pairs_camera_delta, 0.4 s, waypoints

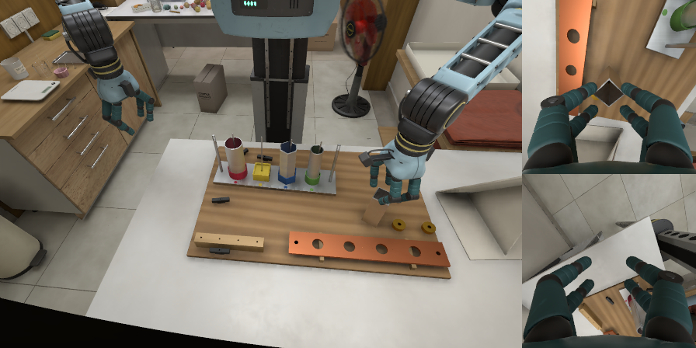R -325 -137 677, 4 64 77, 55 -66 52, 45, tips 19 -31 131, 19 31 131, -19 30 131, -19 -30 131. L 278 35 578, 4 65 76, -13 -75 64, 31, tips 19 24 131, 19 -24 131, -19 -24 131, -19 24 131. Base. Camera 608, -4 -65 -76

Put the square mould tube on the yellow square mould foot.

R: grip=+1 thumb thumb_x=+0 thumb_y=-1 thumb_z=+0 index index_x=+0 index_y=+0 index_z=+0 middle middle_x=+0 middle_y=+1 middle_z=+0 ring ring_x=+0 ring_y=+0 ring_z=+0 | L: position x=+1 y=+24 z=+29 rotation rx=+0.0 ry=+0.4 rz=-0.3 grip=-7 thumb thumb_x=+0 thumb_y=-3 thumb_z=+0 index index_x=+0 index_y=+3 index_z=-1 middle middle_x=+0 middle_y=+5 middle_z=-1 ring ring_x=+0 ring_y=-4 ring_z=+0 | base forward=+0 left=+0 turn_left=+0.0
